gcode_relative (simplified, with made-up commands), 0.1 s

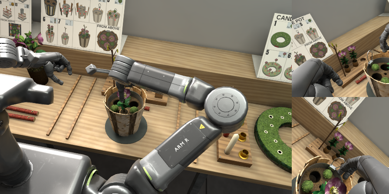R 430 -132 1141, 0 0 -100, 100 10 0, 65, tips 15 7 124, 24 87 126, 6 87 126, -10 40 66, -22 39 59. L 418 87 1177, 4 -39 -92, -95 28 -16, 22, tips 15 -21 124, 15 -72 125, 6 -43 74, -10 -41 66, -21 -39 59. Base. Camera -194 -288 1796, 68 8 -73, 17 -98 6

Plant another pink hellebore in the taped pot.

T1 G91 G1 X10.3 Y-0.6 Z5.9 A0.0 B0.0 C0.0 S65.6
T2 G91 G1 X-0.4 Y-0.2 Z0.1 A0.0 B0.0 C0.0 S21.7
